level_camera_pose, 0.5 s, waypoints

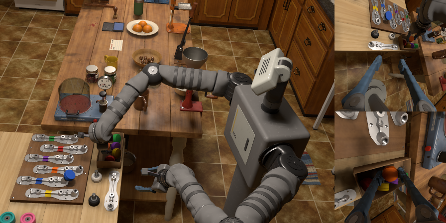R -176 1345 1305, 0 85 53, -11 -52 84, 46. L 10 1224 1010, -52 70 48, 27 -40 88, 53. Camera 1346, 6 65 76, 100 -9 0
R456836576500585553489448584046 L502806502448570548527460588053

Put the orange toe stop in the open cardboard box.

R456838576500585553489448585056 L502806503449571549527459587053
